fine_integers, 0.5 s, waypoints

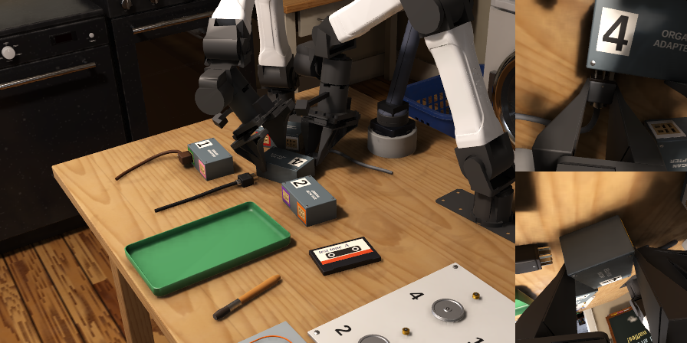R 249 -83 34, -33 50 -80, -94 -28 21, 63. L 178 -37 28, 23 7 -97, 27 -96 0, 24. Camera 938 919 682, -48 -73 -49, -81 58 -7
24905,-8298,3373,-21948,17439,8934,6296,17769,-3732,2770,-30527,-4147,-3760,2427

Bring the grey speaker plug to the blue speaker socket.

24910,-8291,3375,-21924,17412,8899,5805,18032,-3859,2692,-30319,-4854,-3727,1411
